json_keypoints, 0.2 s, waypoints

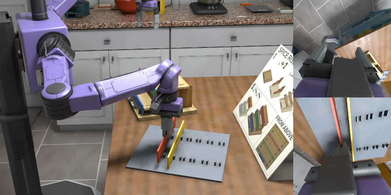R 357 -554 66, 0 0 -100, 79 -61 0, 4. L 584 193 241, 0 0 -100, 50 -87 0, 94. Base. Camera -86 -1545 689, 32 85 -41, 93 -36 -2
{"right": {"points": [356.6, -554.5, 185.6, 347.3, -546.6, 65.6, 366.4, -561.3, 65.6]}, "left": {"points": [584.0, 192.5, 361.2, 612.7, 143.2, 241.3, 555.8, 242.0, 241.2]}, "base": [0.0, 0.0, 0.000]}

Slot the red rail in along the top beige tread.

{"right": {"points": [356.2, -553.5, 200.4, 348.8, -547.7, 80.3, 364.7, -559.9, 80.4]}, "left": {"points": [583.7, 192.9, 361.7, 612.4, 143.6, 241.7, 555.5, 242.3, 241.6]}, "base": [0.0, 0.0, -0.001]}
